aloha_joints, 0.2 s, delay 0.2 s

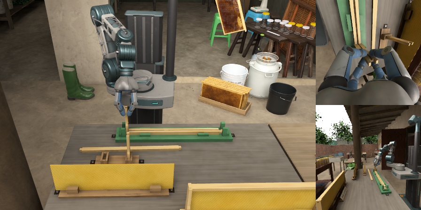R joints 42 -81 -30 147 20 39 62, 448 -15 138, 45 3 -89, 70 -63 33, 14, tips 0 -17 156, 16 0 157, 0 16 157, -15 0 157. Torso joints 509. Base. Camera 1444 183 833, -84 -5 -54, -7 100 2
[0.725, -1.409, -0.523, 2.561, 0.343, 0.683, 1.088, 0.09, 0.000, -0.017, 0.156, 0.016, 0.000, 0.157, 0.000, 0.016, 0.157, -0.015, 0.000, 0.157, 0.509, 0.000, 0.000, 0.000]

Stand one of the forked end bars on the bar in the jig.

[0.777, -1.461, -0.468, 2.555, 0.329, 0.638, 1.109, 0.00, 0.000, -0.007, 0.152, -0.004, 0.000, 0.144, 0.001, -0.005, 0.144, 0.005, -0.001, 0.145, 0.509, 0.000, 0.000, 0.000]
